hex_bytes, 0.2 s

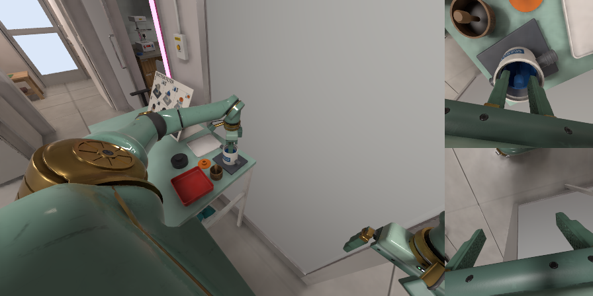R 336 413 59, 0 100 0, -66 0 75, 110. L 37 488 519, 0 100 0, 1 0 100, 29. Base. Head 49 43. Camera 579, 0 68 73, 100 0 0

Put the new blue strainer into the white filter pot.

800800800800800800000800800800800800800B65800800800800800
